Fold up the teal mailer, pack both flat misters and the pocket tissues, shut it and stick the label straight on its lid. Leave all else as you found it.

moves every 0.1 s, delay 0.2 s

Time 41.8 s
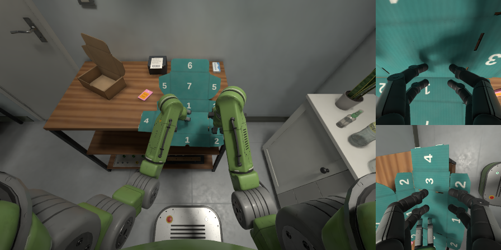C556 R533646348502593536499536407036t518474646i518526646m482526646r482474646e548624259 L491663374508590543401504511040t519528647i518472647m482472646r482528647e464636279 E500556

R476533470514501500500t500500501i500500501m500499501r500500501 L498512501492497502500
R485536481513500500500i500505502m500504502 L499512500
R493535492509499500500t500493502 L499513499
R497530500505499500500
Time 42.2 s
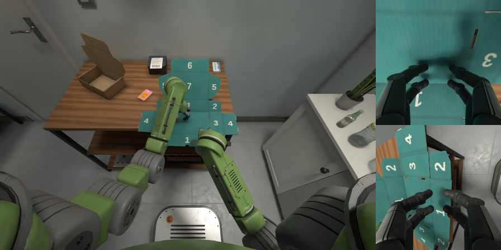C556 R519658332503584554497554416018t518482645i518516644m482516644r482483644e556632237 L489666377501598521400500504040t519528647i518472646m482472646r482528647e467627293 E500556

R499519504
Lt500499500
L499512498
Li500500502
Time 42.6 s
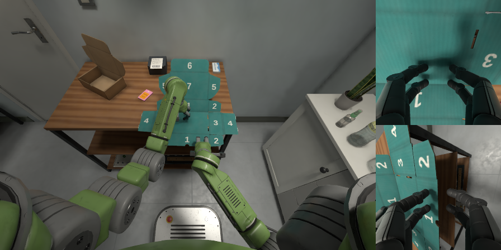C556 R517670332502578562498562422034t518475647i518525647m482524647r482475647e561634233 L489666378500598521400500503040t518528646i518472646m482472646r482528647e467627295 E500556

Lt500499501
Lt500498500i500503501m500504499r500495499
Lt500493499i500508499m500510498r500490497
R499500501 Lt500490498i500513497m500514497r500486496
Lt500491498i500511498m500508498r500492498
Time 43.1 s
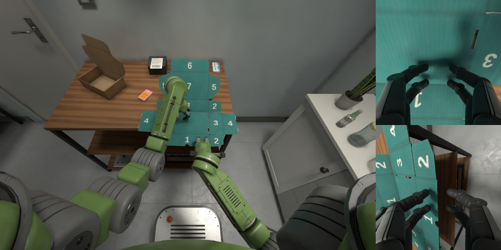C556 R518670332502579562498562421034t518475647i518525647m482524647r482475647e561634232 L489666378501598521400500503040t518529646i518472646m482474646r482526646e467627295 E500556

Lt500494500i500505500m500501500r500500501
R500500501 Lt500498500i500497501m500495501r500505501
Lt500500501i500495502m500494502r500506502
R501500506 Lt500501501i500493502m500494501r500506501
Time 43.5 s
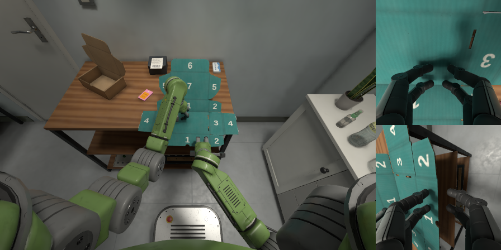C556 R518670332502579562498562421034t518475647i518525647m482524647r482475647e561634232 L489666378499598521400499503026t518525645i518482644m482483644r482517645e468627294 E500556

R501501514 Lm500495501r500505501
R501498520499500500500 Li500492502
R501491519498500500500 Lt500501501m500497500r500503500
R500485514494500501500 Lm500498500
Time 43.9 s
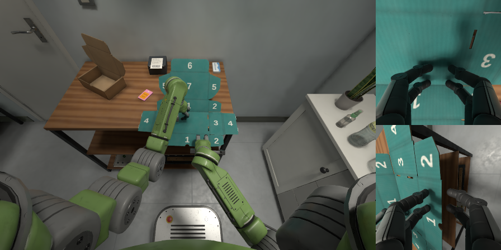C556 R518670335502579562498562421034t518475647i518525647m482524647r482475647e559635234 L489666378499598521400498503029t518526645i518481644m482476646r482524646e468627295 E500556

R500480510490501501500 Li500493502
R500477510487501500500
R500476513486500500500i500498499m500498499
R500477516489500501500i500496499m500496499 Lt500500501i500494502m500501500r500499500
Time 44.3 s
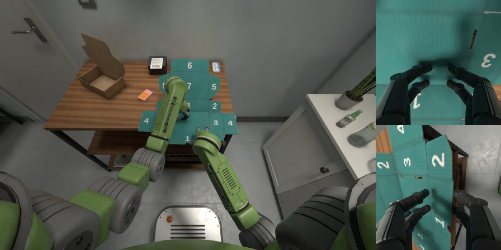C556 R518664340502585553497553415037t518475647i518527647m482527647r482475647e554634242 L489666378499598521400499503030t518526645i518480644m482474646r482526646e468627295 E500556

R500477518 Lt500499501i500495502r500498500
R499480520i500494498m500494498 Li500496502m500502500
R499484522500500500500i500493498m500493498 Lt500500501i500496502m500501500r500499500
R500489524m500492498 Li500495502m500500501r500501500
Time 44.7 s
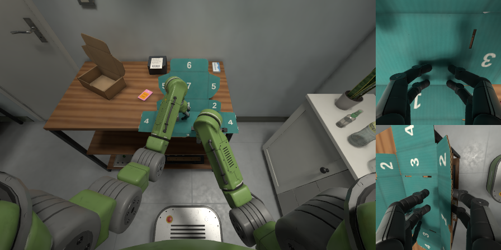C556 R518656346502591542497542409038t518475647i518529648m482529648r482475647e547629254 L489666378499598521400499503030t518526645i518479644m482475646r482525646e468627294 E500556

R499493526i500493498m500492498 Lm500499500
R499497526m500492498 Lt500501501m500499500
R500501525m500492498 Li500494502m500499500
R500506523i500494499 Lr500501500
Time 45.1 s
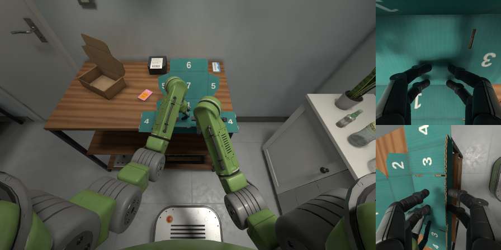C556 R519653356502591542497542409035t518475647i518526646m482527647r482475647e544627263 L489666378500598521400499503030t518526645i518479644m482475646r482525646e467627294 E500556

R500509521m500492498 Lm500499500
R499506510i500497500
R498497493500500500500m500492499
R494494477498500500500i500501500
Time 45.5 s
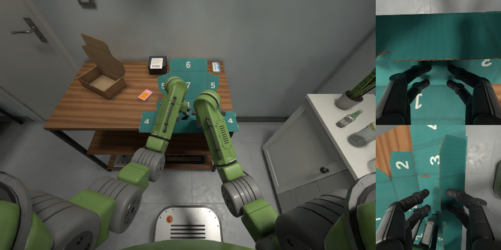C556 R519655365502591542497542409031t518475647i518522646m482525646r482475647e542626270 L489666378500598521400499503031t518525645i518479644m482474646r482526646e468627294 E500556

R489496469i500503501
R485503468498500500500i500504501m500498500
R480511471m500500501
R477516477500500500500m500502501 Lr500501501
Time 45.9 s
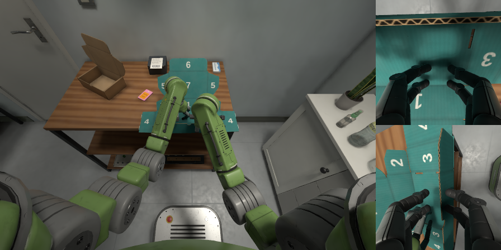C556 R516653355501592540497540408032t518475647i518523646m482520645r482475647e543626266 L489666378500598521400499503031t518525645i518478644m482474646r482526646e467627294 E500556

R476520484502500500500m500503501
R481516491503500500500m500504501
R490509496m500504500
hold
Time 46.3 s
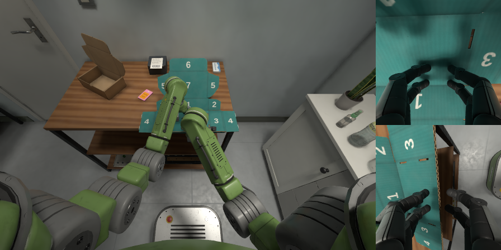C556 R507660347502591541497541409034t518475647i518524647m482522646r482475647e543628259 L489666378500598521400500503031t518525645i518478644m482474646r482527647e468627294 E500556

hold
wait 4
R501500499
hold
hold
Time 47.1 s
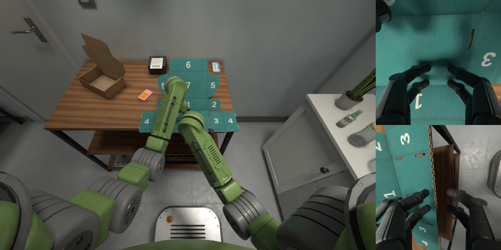C556 R506661346502591542497542409034t518475647i518525647m482525646r482475647e543629258 L489666378500598521400500503031t518525645i518478644m482474646r482527647e468627294 E500556

R499500500
R500500500501500500500t500503500i500497500m500498500r500503500 Li500495502
R504501502503498500500t500505500i500495500m500496500r500505500 Lt501505502i500492502m500497501r500502500
R507501504505495500500t500505500i500495500m500496500r500505500 L500510497t501509502i500488502m500492501r500507500
R506500503504496500500t500505500i500495500m500496500r500505500 L500509497t501512502i500485502m500489500r500510500
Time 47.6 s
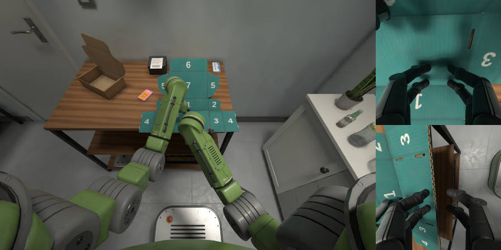C556 R506661346501590543498543410031t518476647i518523647m482524646r482476647e543629258 L489666378500598521400500503031t518525645i518478644m482474646r482527647e468627294 E500556

R502500501t500505500i500495500m500496500r500505500 L499506496500498498500t500514502i500484502m500491500
Rt500505500i500495500m500496500r500505500 L493490493497484491500t500515502i500483502r500505500
Rt500505500i500495500m500496500r500505500 L485473490494468483500t500514502i500485502
Rt500505500i500495500m500496500r500505500 L478463484491458478500t501506500i500495500
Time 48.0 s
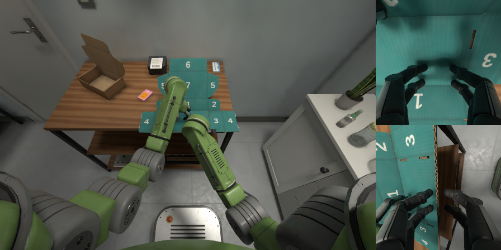C556 R507661347499588547501547412018t518483647i518517647m482519646r482482647e545631255 L489666377501598520400501500048t518532646i518468646m482463647r482536647e467627294 E500556

Rt500505500i500495500m500496500r500505500 L473465476488456478500t500498500i500502500
Rt500505500i500495500m500496500r500505500 L468472468486457479500
Rt500505500i500495500m500496500r500505500 L464480464483457480500t500497500
Rt500505500i500495500m500496500r500505500 L461490462480457481500
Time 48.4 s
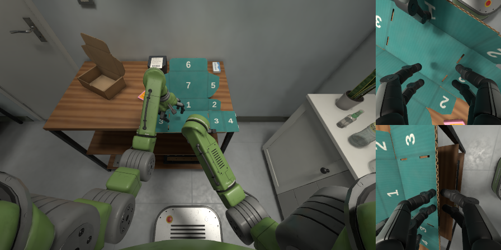C556 R508661347499588547501547412006t518489647i518511647m482514646r482488647e545631255 L481653369521597513421524444065t518540647i518460647m482462647r482537647e460624292 E500556

Rt500502500i500495500m500496500r500505500 L461499463478458482500i500501500
Rt500500499i500499499m500495500 L465511467478463485500
Rm500495500r500501499 L470522473480469487500
Rt500502499i500496498m500499499r500503498e500501501 L479531483485479491500e491500485
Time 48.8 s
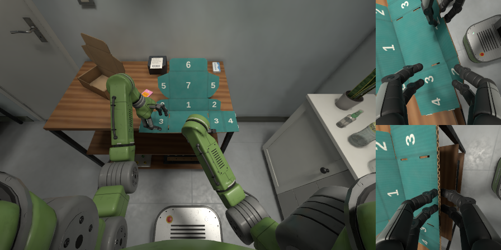C556 R508661347499588547501547412000t518492647i518509648m482510646r482493647e545631255 L465650354541591505474517405061t518539647i518461647m482462647r482538647e449621281 E500556

Rt500512495i500482492m500486493r500517492 L488535494491488495500
Rt500522488i500469482m500473483r500531481 L495523510
Rt500527483i500461473m500464475r500539472 L499508523
Rr500537473 L501495527
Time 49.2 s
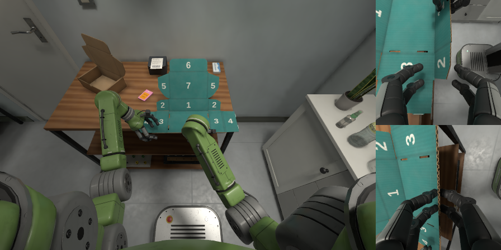C556 R508662347499588547501547412000t518494646i518508647m482508646r482494646e545631255 L458663349551586501501500400061t518539647i518462647m482462647r482538647e445621275 E500556

L504490524
Rt500525484 L509487521t500499500
L514487519
L519489516t500497500
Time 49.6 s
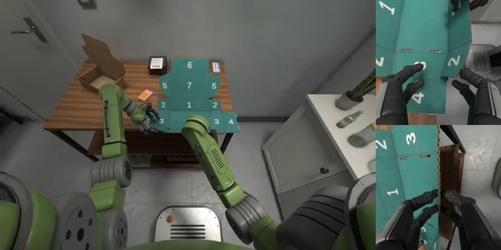C556 R508662347500588547501547412000t518495646i518507646m482507645r482495646e545631255 L459661359550586500501500400062t518540647i518462647m482462647r482538647e444619283 E500556

L522492512t500497499
L524496506500499500500
L525498502t500497499
L525500497
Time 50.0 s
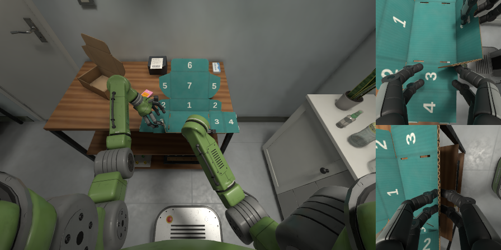C556 R508662347500588547501547412000t518495646i518507646m482507645r482495646e545631255 L466658366550587501501500400061t518538647i518462647m482462647r482538647e446616290 E500556

L519502497
Re500499501 L495507510502500500500e497505508
L469512525504500500500t500501501
L452510528506500500500
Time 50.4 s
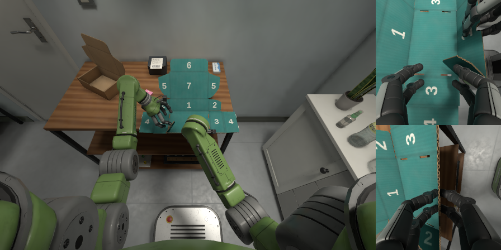C556 R508662347500588547501547412000t518495646i518507646m482507645r482495646e545631255 L474658366550587501502500400058t518536646i518462647m482462647r482538647e449617289 E500556

L448507524507500500500
L452507526507500500500t500501500
L460509531506499501500
L477508535504499501500
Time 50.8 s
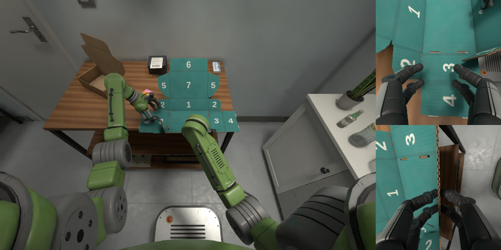C556 R508661347500588547501547412000t518495646i518507646m482507645r482495646e546630254 L456662377550586507501508400059t518537647i518462647m482462647r482538647e442615296 E500556

L496506532
L516506518
L528505503r500493501
L525501486r500493501
